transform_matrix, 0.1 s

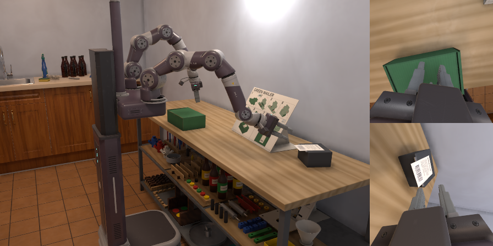R 561 -575 152, 83 -36 -42, 38 -17 91, 32. L 484 181 171, 18 0 -98, -36 -93 -6, 30. Base. Camera -425 -1635 602, 39 88 -28, 91 -41 -1
right matrix: 0.400 0.381 0.834 0.561 0.917 -0.170 -0.362 -0.575 0.003 0.909 -0.417 0.152; gripper: 0.032
left matrix: 0.917 -0.356 0.179 0.484 -0.361 -0.932 -0.003 0.181 0.168 -0.062 -0.984 0.171; gripper: 0.030
base: 0.000 0.000 0.000

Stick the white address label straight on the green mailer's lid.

right matrix: 0.400 0.331 0.855 0.567 0.917 -0.152 -0.370 -0.576 0.008 0.931 -0.364 0.137
left matrix: 0.917 -0.356 0.180 0.484 -0.361 -0.932 -0.004 0.181 0.169 -0.061 -0.984 0.172
